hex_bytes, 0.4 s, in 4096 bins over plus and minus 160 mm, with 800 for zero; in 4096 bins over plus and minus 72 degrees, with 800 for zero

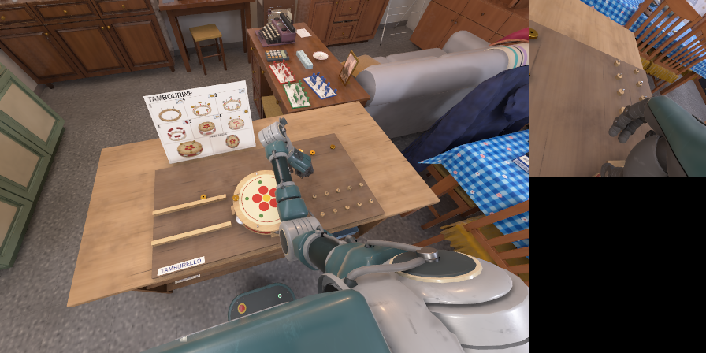R 133 657 440, 1 100 0, 98 -1 -20, 33, tips 14 23 124, 24 71 125, 6 71 125, -10 40 66, -21 39 59. Base. Camera 762, 0 84 54, 100 0 0

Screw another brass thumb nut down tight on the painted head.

B368548038078073BFA86800800800800800800800800800800800800800800800800800800
